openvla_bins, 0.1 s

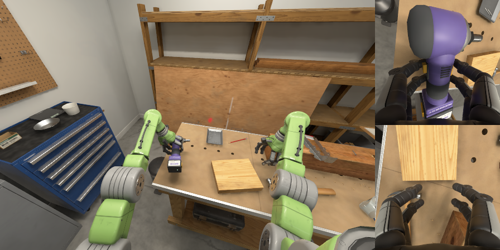R 418 179 705, -22 77 60, -7 -62 78, 60, tips 19 -38 147, 18 38 147, -18 38 147, -18 -38 147. L -69 146 758, 39 70 59, 92 -32 -23, 44, tips 19 36 146, 18 -25 145, -18 -26 146, -18 30 146. Base. Camera 709, 0 -78 -62

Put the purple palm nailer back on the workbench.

128 135 134 128 128 128 121 128 128 128 128 128 128 128 128 128 128 128 128 129 139 138 125 128 128 60 128 128 128 128 128 128 128 128 128 128 128 128 128 128 128
